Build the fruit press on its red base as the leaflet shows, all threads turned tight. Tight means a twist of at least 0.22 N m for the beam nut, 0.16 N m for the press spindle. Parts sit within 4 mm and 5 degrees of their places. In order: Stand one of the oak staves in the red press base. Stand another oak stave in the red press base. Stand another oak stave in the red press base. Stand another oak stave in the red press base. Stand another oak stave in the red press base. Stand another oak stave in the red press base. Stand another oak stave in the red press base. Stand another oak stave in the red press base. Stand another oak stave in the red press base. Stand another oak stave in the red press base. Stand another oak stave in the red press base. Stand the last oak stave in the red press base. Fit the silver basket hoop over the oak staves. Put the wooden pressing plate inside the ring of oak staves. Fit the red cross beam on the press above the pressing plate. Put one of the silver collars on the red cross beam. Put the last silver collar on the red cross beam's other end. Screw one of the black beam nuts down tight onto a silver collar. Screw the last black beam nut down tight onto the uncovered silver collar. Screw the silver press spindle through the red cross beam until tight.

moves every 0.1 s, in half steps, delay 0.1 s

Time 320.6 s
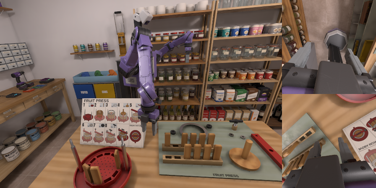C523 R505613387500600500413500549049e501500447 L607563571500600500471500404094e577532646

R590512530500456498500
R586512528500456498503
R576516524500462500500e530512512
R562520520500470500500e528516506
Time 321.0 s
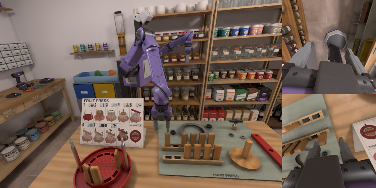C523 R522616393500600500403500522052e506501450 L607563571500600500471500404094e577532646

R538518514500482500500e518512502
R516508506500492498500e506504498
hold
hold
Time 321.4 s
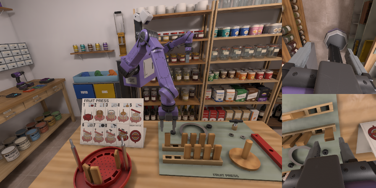C523 R529618395500600500401500511052e510503451 L607563571500600500471500404094e577532646

hold
R500520498
R500540496
R498554498
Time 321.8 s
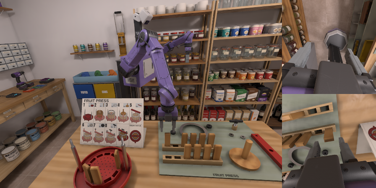C523 R528620395500600500401500511052e511503450 L607563572500600500471500404094e577532646

R498552498
R500536500
R500518500500498500500
hold
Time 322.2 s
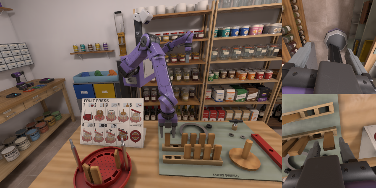C523 R528629395500600500401500512052e512509446 L607563571500600500471500404094e577532646

R500500500500500500500
R500500500
R500500500500500500460
R500500500500500500460
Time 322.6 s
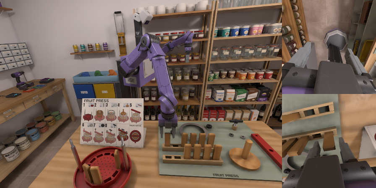C523 R528629395500600500401500511052e512509445 L607563572500600500471500404094e577532646

R500500500500500500460
hold
R500484500
R500454500
R488432496500492500500
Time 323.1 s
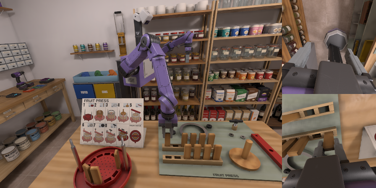C523 R528629395500600500401500511029e512509446 L607563571500600500471500404094e577532646

R464430490500478500500
R438440482500464500500
R422452476500458500500
R412462470500456500500
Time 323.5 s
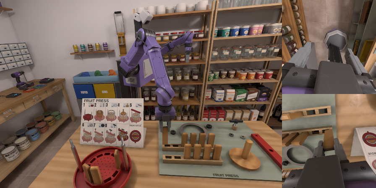C523 R523616393500600500400500499029e505501449 L607563572500600500471500404094e577532646

R406466470500456502500
R404468470500456502500
R404466470500456502500
R402466470500456500500
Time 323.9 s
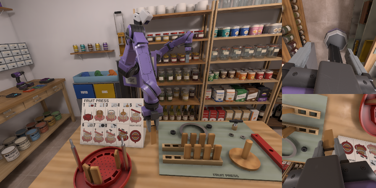C523 R506609387500600500404500470029e492496446 L607563571500600500471500404094e577532646

R402468470500458500500
R402470468500458502500e444494496
R402470468500456502500e468498500
R404468468500456502500e486500500
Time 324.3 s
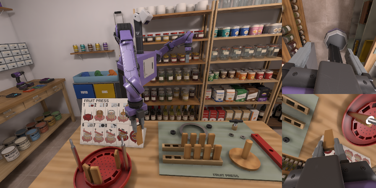C523 R488603381501600500417501445029e478493444 L607563571500600500471500404094e577532646

R404466470500456502500e492502496
R404466470500456502500e494504492
R404468470500456500500e496508488
R402468468500456500500e496514484
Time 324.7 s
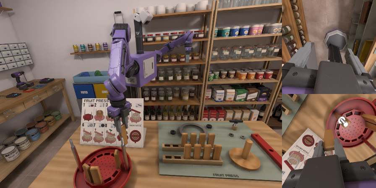C523 R469597375500600500436500423029e475494444 L607563572500600500471500404094e577532646

R402468468500456500500e494516480
R404468468498456500500e492520476
R404468470498456500500e492524472
R404468470498456502500e490530468
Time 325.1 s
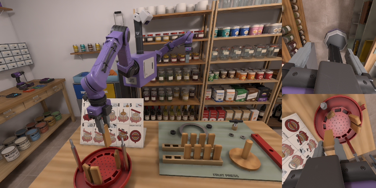C523 R451591369501600501460501408029e473497440 L607563571500600500471500404094e577532646

R402468470500456502500e478532466
R410476470500460502500e472534466
R424492476500466500500e466532470
R448504484498476500500
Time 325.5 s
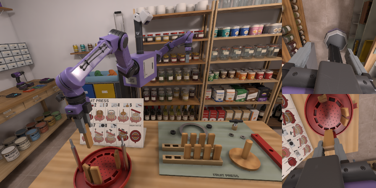C523 R433585363500600501487501401029e470503434 L607563571500600500471500404094e577532646

R474506492
hold
hold
hold
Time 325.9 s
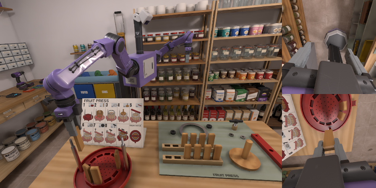C523 R426586361500600500498500400029e466506431 L607563571500600500471500404094e577532646

hold
R500526498
R500556498502500500500
R502592498
